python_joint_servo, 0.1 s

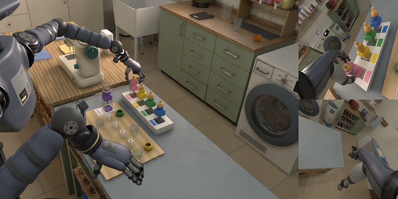R joints 41 75 -13 118 72 -90 31, 474 -385 378, 0 0 -100, 100 0 0, 96, tips 15 -12 123, 21 106 124, 4 106 125, -13 107 122, -28 104 102. L joints 62 79 -80 87 86 -36 0, 540 494 143, -1 0 -100, -99 14 1, 53, tips 15 -13 125, 24 -80 125, 6 -81 126, -10 -39 64, -21 -39 58. Torso joints 818. Base. Camera 507 -902 987, 7 82 -57, 100 -6 4
right.servo_j([0.718, 1.302, -0.225, 2.067, 1.265, -1.571, 0.537])
right.gripper.move(0.096)
right.move_thumb(0.015, -0.012, 0.123)
right.move_index(0.021, 0.106, 0.124)
right.move_middle(0.004, 0.106, 0.125)
right.move_ring(-0.013, 0.107, 0.122)
right.move_little(-0.028, 0.104, 0.102)
left.servo_j([1.080, 1.380, -1.389, 1.517, 1.496, -0.625, -0.004])
left.gripper.move(0.053)
left.move_thumb(0.015, -0.013, 0.125)
left.move_index(0.024, -0.080, 0.125)
left.move_middle(0.006, -0.081, 0.126)
left.move_ring(-0.010, -0.039, 0.064)
left.move_little(-0.021, -0.039, 0.058)
torso.move(0.818)
base.move(0.000, 0.000, 0.000)

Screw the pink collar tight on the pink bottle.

right.servo_j([0.719, 1.301, -0.226, 2.066, 1.264, -1.571, 0.536])
left.servo_j([1.079, 1.383, -1.396, 1.610, 1.124, -0.686, 0.563])
left.move_middle(0.006, -0.080, 0.125)
left.move_ring(-0.010, -0.039, 0.066)
left.move_little(-0.021, -0.039, 0.060)
